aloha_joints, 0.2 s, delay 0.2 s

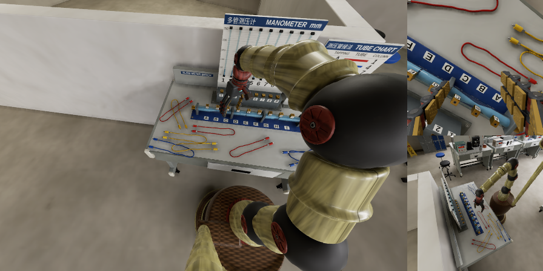R joints -10 -2 27 92 2 63 -24, 536 100 185, 0 3 -100, -54 84 2, 86. Torso joints 73. Base. Camera 42 199 748, 49 5 -87, 10 -100 0
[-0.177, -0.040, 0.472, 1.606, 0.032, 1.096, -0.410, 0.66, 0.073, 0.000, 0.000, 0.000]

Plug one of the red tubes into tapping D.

[-0.351, 0.019, 0.505, 1.580, 0.081, 1.007, -0.823, 0.23, 0.073, 0.000, 0.000, 0.000]
